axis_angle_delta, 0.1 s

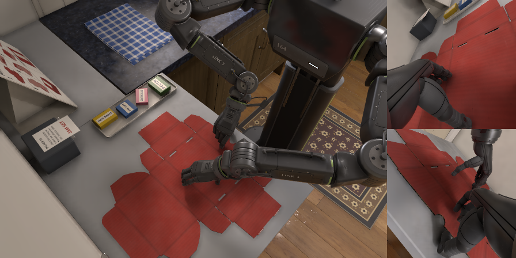R 413 -17 0, 12 3 -99, 96 26 12, 25, tips 13 13 90, 13 66 91, 6 37 62, -9 34 56, -18 33 50. L 568 23 13, 1 -2 -100, -53 85 -2, 80, tips 12 7 103, 18 -86 105, 3 -86 105, -10 -86 102, -24 -85 87. Base. Camera 886 275 841, -42 -39 -82, -70 71 2

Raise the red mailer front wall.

right position: 0.9 0.0 -0.1; rotation: 0.37 0.91 -0.20 0.1; gripper: 2.5; thumb: 0.1 0.0 0.0; index: 0.0 0.0 0.0; middle: 0.0 0.0 0.0; ring: 0.0 0.0 0.0; little: 0.0 0.0 0.0
left position: 0.0 0.1 -1.1; rotation: 0.62 0.78 0.00 1.4; gripper: 6.5; thumb: -0.1 -0.4 0.0; index: 0.0 0.0 0.0; middle: 0.0 0.3 0.2; ring: 0.0 0.0 0.0; little: 0.0 -0.1 0.0
base: 0.0 0.0 0.0
